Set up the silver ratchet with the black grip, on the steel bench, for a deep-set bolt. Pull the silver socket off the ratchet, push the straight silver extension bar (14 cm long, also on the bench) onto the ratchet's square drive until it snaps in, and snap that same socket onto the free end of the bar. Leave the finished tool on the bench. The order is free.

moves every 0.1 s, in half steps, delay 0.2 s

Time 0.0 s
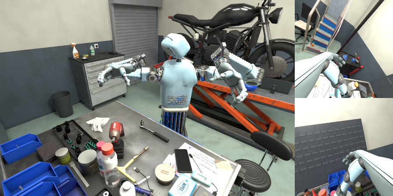C527 R456568433516557419408479467108t516523626i525655627m507655627r489656622l472656603e428581522 L580564405420530448440462571108t516477626i525345627m507345627r489344622l472344603e656574470

hold
R500496500 L500496500
R501488503e501492498 L501488503e501488503
R501478503e498484499 L501478503e502476505
R499470502e500472500 L501468503e502466507
R499462502e500462500 L499462502e500460506
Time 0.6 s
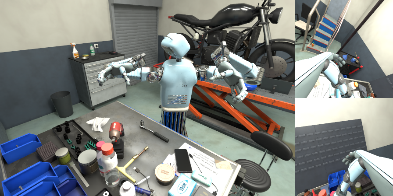C527 R456565433516557419408479467108t516523626i525655627m507655627r489656622l472656603e428579522 L580562405420530448440462571108t516477626i525345627m507345627r489344622l472344603e656571471

R500454500e500454500 L500454500e500454506
R502444501e499448502 L500446500e500448506
R501448503e501450503 L501448503e498452506
R501458503e501460503 L502458501e499460504
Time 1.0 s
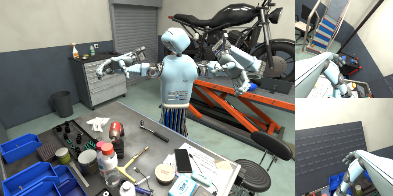C527 R456555433516557419408479467108t516523626i525655627m507655627r489656622l472656603e429569522 L580551405420530448440462571108t516477626i525345627m507345627r489344622l472344603e655561472

R500468500e499468502 L500468500e500468504
R501468498e499466502 L500468500e500468504
R500468500e499466502 L500470500e501468503
R499464502e499462502 L500464500e500464504
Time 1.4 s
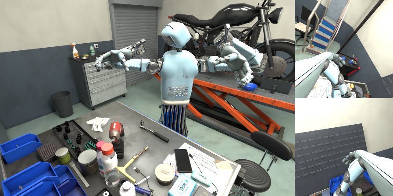C527 R456547433516557419408479467108t516523626i525655627m507655627r489656622l472656603e429561522 L580543405420530448440462571108t516477626i525345627m507345627r489344622l472344603e655553473

R500460500e501458503 L500458500e500458504
R500462500e501462503 L500464500e499464502
R502468501e499466502 L502470501e501470503
R502464501e500462500 L502464501e501464503
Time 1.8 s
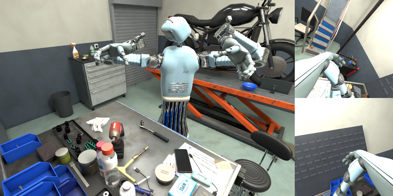C527 R456539433516557419408479467108t516523626i525655627m507655627r489656622l472656603e429552523 L580535405420530448440462571108t516477626i525345627m507345627r489344622l472344603e655544474

R500458500e500458500 L499458502e501458503
R500456500e499456502 L499456502e499456502
R500460500e499458502 L500458500e499458502
R500460500e499458502 L500460500e501458503
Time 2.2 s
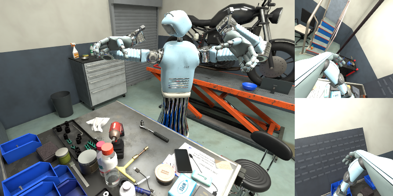C527 R456530433516557419408479467108t516523626i525655627m507655627r489656622l472656603e429543523 L580527405420530448440462571108t516477626i525345627m507345627r489344622l472344603e655536474

R500456500e500456500 L500456500e501454503
R502454501e500456500 L500456500e501454503
R501458503e500458500 L500460500e501458503
R500458500e500458500 L502458501e499458502
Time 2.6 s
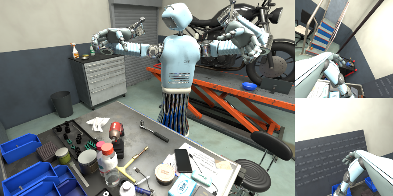C527 R456519433516557419408479467108t516523626i525655627m507655627r489656622l472656603e429533523 L580516405420530448440462571108t516477626i525345627m507345627r489344622l472344603e655526475

R500460500e500460500 L502460501e499460502
R500466500e500466500 L500466500e502464501
R500474500e498472499 L500474500e504466501
R500482500 L500482500e506480502
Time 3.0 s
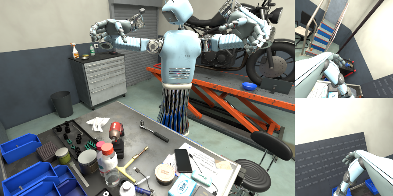C527 R456512433516557419408479467108t516523626i525655627m507655627r489656622l472656603e429525523 L580508405420530448440462571108t516477626i525345627m507345627r489344622l472344603e655517475

Le504494501
hold
hold
hold
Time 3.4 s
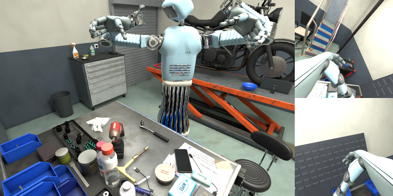C527 R456510433516557419408479467108t516523626i525655627m507655627r489656622l472656603e429523523 L580507405420530448440462571108t516477626i525345627m507345627r489344622l472344603e656515475

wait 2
R503502499499498497500
R510508491498496493500
R519520484499492487500
R529530475500486478500
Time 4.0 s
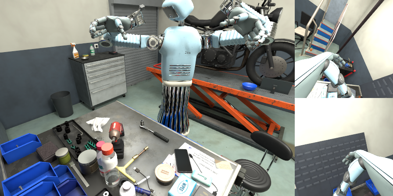C527 R457511432519556419408481466108t516523626i525655627m507655627r489656622l472656603e429523523 L580507405420530448440462571108t516477626i525345627m507345627r489344622l472344603e656515475

R540540469499482470500e500512494
R553550465498478461500e499516497
R566560464498476450500e500520494
R579566464501474438500e498528493
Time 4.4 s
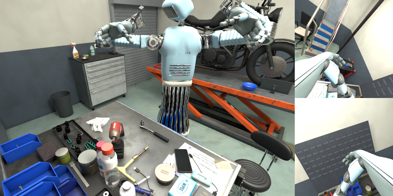C527 R467520425540549423411501454108t516523626i525655627m507655627r489656622l472656603e429525521 L580507405420530448440462571108t516477626i525345627m507345627r489344622l472344603e656515475

R592568470505474427500e499528491
R601570478510474416500e501530492
R611566486516478405500e500536489
R616560494522480397500e503538486
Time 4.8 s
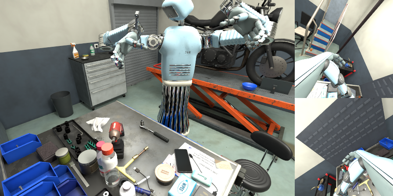C527 R488533419573521435434546440108t516523626i525655627m507655627r489656622l472656603e429531519 L580507405420530448440462571108t516477626i525345627m507345627r489344622l472344603e656514475

R617548503529484389500e502536490
R612536510536488381500e504534491
R604522513545492376500e508534486
R593508515554492375500e508534484
